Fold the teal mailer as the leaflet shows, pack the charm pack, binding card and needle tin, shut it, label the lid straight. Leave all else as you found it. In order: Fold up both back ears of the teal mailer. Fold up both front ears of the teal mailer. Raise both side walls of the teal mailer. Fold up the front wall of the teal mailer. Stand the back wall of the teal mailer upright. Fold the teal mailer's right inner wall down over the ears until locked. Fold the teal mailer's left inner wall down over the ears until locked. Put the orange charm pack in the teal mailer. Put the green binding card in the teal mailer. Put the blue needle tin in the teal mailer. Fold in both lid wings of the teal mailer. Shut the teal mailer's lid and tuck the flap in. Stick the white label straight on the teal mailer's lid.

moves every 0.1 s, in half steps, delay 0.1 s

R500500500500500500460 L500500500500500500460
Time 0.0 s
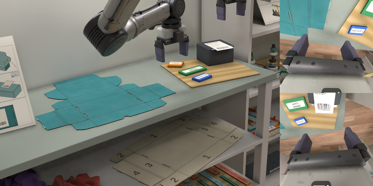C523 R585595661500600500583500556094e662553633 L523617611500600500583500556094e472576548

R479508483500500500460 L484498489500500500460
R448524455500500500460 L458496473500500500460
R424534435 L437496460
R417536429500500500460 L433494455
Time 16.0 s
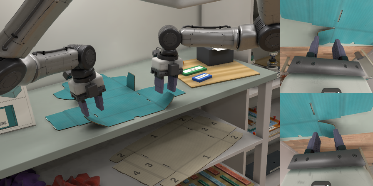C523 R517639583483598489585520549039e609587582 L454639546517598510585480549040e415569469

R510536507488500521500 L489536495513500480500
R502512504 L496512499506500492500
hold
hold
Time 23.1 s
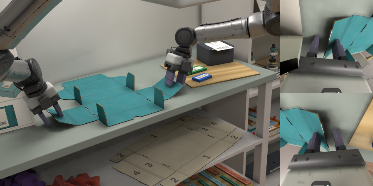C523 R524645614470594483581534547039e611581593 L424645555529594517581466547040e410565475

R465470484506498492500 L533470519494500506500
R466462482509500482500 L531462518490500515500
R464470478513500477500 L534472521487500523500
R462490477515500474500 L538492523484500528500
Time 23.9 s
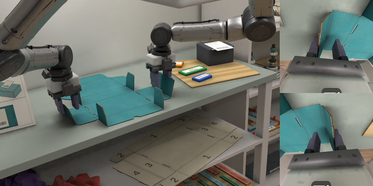C523 R511643607499600499586502550040e591586593 L435643562502600500586499550040e415570488

hold
R500502500500500500492 L503502499500500500492
hold
hold
hold
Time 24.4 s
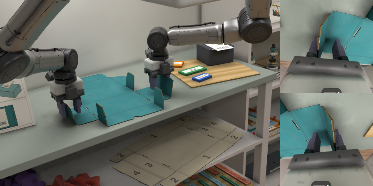C523 R511644607500600500586500550037e591586593 L436644563500600500586500550036e415570488

R501502498500500500492 L500502500500500500492
hold
R501502498500500500492 L500502500500500500492
hold
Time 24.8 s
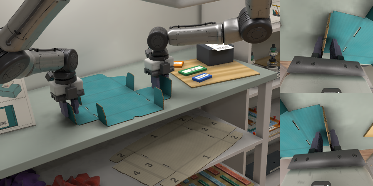C523 R511644607500600500586500550020e591586593 L436644563500600500586500550020e415570488

R498500499500500500493 L500502500500500500493
hold
R498500499499500502496 L504502501500500500497
hold
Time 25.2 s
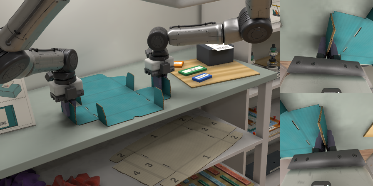C523 R512644607500600500586499550006e591586593 L435644562500600500586500550005e415570488

R493500496499500502497 L508502503501500498497
hold
hold
hold
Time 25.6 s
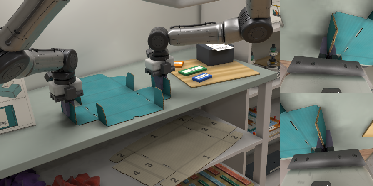C523 R512644608501600501586499550002e591586593 L435644562499600499586501550002e415570488

R490488493504500493500 L511490505496500507500
R487476491510500485500 L514476507489500517500e500496529
R479458488509500482500 L522458514489500517500
R468446483508500488500 L531446518492500512500
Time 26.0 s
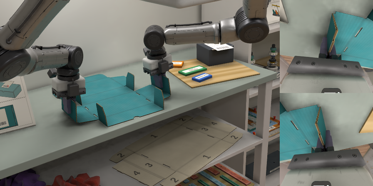C523 R511639607513599507586486550002e586586595 L436640563487599493585515550002e415569493

R453444473503500495500 L547444527497500505500
R441450465 L559450535
R430466460e441504494 L569468541
R430486460 L569486541
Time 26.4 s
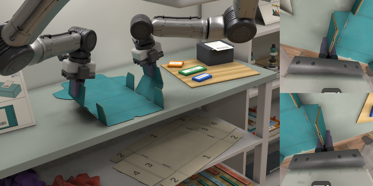C523 R502628601517598510585480549002e575585595 L445628568483598490585520549002e417570501

R446502469493500510500 L555502532505500489500
R471512483494500513500 L533512520507500486500
R490512493
R505512503498500503500 L497512498
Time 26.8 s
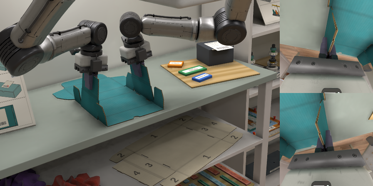C523 R494627597511599506586487550002e570586593 L453627573489599494586512550002e420572504

R529512517 L471514483
R554516531499500502500 L448518470501500498500
R564530538494500513500 L436532462506500487500e465482438
R557542533488500521520 L445542468512500479520
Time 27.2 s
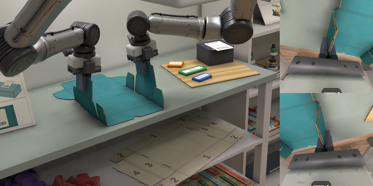C523 R502627602507600504586492550002e581586595 L444628568492600496586509550002e415569496

R534536521491500518500 L469534482509500482500
L495518497
hold
L500504500
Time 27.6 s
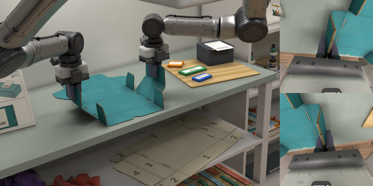C523 R507632604500600500586500550015e588586595 L441632565499600500586501550020e413568491

hold
hold
hold
hold
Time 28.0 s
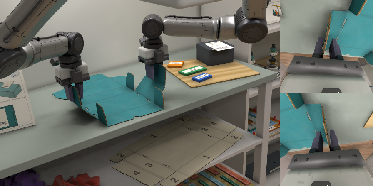C523 R507632604500600500586500550022e588586594 L441632565500600500586500550022e413568491

hold
hold
R502502501
hold
R500502500
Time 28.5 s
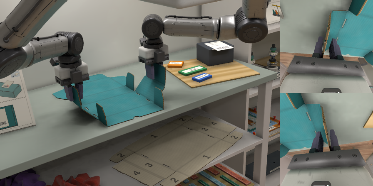C523 R507632604499600500586500550022e588586594 L440632565500600500586500550022e413568491

hold
hold
R511456505498500499518 L491456496501500498540
R519416508500496500500 L483416496501502498540
R515420496502482501500 L487420513500516500540
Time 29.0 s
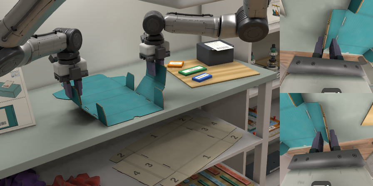C523 R509623605499600500586501551022e590584597 L439623565501600500587499550022e410565489

R509454475501468498500 L502454533499530502540
R506482458501462498500 L516484544499536502540
R502498453501462498500 L518500548500538500540
R499506451501462498500e499496504 L521508548500540500540
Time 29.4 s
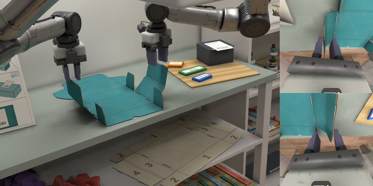C523 R510618598500600501570499571040e591583599 L441618573500600500596500527032e410563498

R498510453503462499500 L521512548500540500540
R498510453503460499500 L522514546500538500540
R498512453500460500500 L523514544500538500536
R493512452500462500500 L527516542500538500500
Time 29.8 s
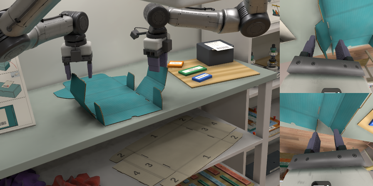C523 R509620587500600503546498589040e590582599 L445621583500600500600500498068e413563509

R492514454501462498500 L530516542502538501500
R488514456503462499500 L532520536502538501500
R486518457502462501500 L534522532500538500500
R481520461500462500500 L535522531500538500500
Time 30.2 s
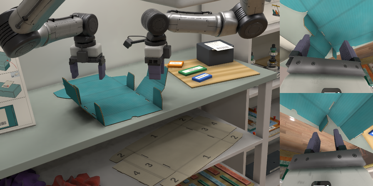C523 R507623577499600504520496598040e586583598 L452625591499600500595501470086e418564518

R477522463501462498500 L538522530502538501500e523498542
R473522465503462499500 L539524528502540501500
R471524468502462501500 L537524527500540500500
R471526471500460500500 L538526526500538500500
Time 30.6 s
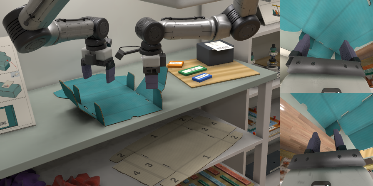C523 R502628570498600505491495599040e578584598 L460630597499600500583501444086e424564527

R475530473501460498500 L535528526500538500500
R475534476503462499500 L532532524500538500500
R479540481502462501500 L530536520502538501500
R485550487500464500500 L525548517502536501500
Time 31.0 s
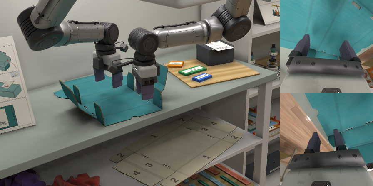C523 R496635565497600506463494593040e571584597 L467637602499600501563501423086e431565533

R489556491500468500500 L518556512500532500500
R493552496502482501500 L510550507500518500500
R498544499502494501500 L504540501
R499530502 L501530498
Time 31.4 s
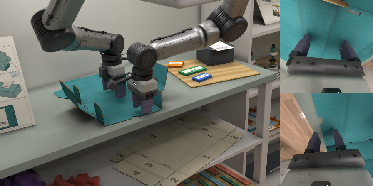C523 R495646564496600506449493586040e569585595 L470647604499600501551501414086e438568536

R498516506 L498524499
R493504514 L498520499
R491502520
R491502520
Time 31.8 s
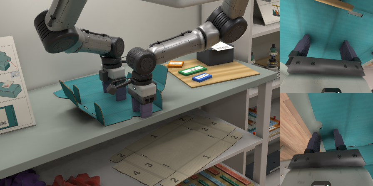C523 R494648565497600505449494586041e568585595 L470648604500600500551500414086e439568536

hold
hold
R494502513
R493500514502500501500
R493494514e495492511
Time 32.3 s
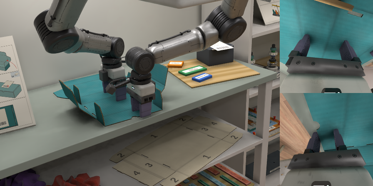C523 R494648566497600504449495586041e568585596 L470648604500600500551500414086e439568536

R493488514502500501500
R492478516500500500500
R492468516497500498500
R491464521497500498500
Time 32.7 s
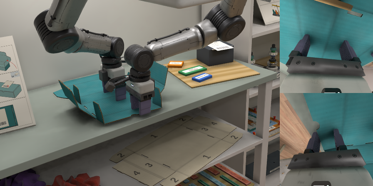C523 R493645566499600502449498586041e567583598 L470648604500600500551500414086e439568536

R488464525497500498500
R483464532497500498500
R480466537497498498500
R477472542497498498500
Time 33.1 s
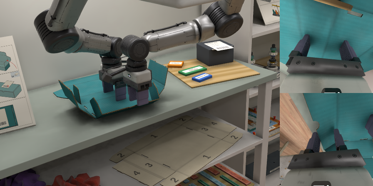C523 R491638570502600497449504586042e566581601 L470648604500600500551500414086e439568536

R478480540
R491486518510500507500
R508494488522500514500
R525514456530500520500
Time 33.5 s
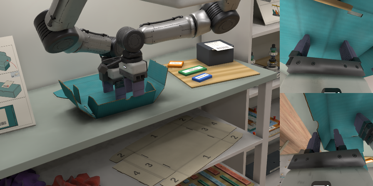C523 R490634573499600502449498586040e565579602 L470648604500600500551500414086e439568536

R533532443534500521500
R528550454534500521500
R517556475533500520500
R509538489521498512500
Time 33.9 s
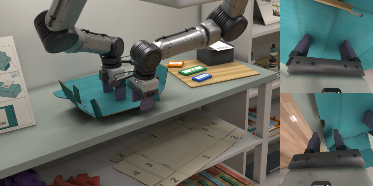C523 R495643564485595526452470582040e570585595 L470648604500600500551500414086e439568536

hold
hold
hold
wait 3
R502502501500502500500
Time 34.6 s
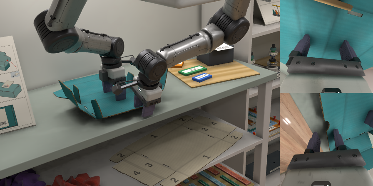C523 R495645563483594529452466581040e570586594 L470648604500600500551500414086e439568536

hold
R503500499
hold
hold
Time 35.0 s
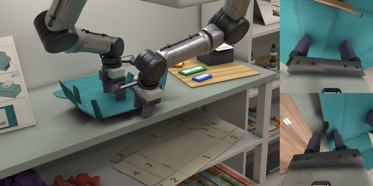C523 R495645563483594529452466581040e570586594 L470648604500600500551500414086e439568536

R489494512500502500500
R478484526500506500500
R476470532492506497500
R482462531484502492500e485478533
